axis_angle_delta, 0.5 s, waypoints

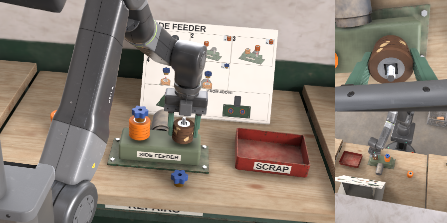R 517 -202 93, 0 0 -100, 6 -100 0, 57. Base. Camera -588 -251 833, 85 7 -52, 12 -99 6

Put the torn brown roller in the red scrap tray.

position: 0.0 0.0 3.5; rotation: -0.83 -0.33 0.45 0.3; gripper: 4.7
base: 0.0 0.0 0.0
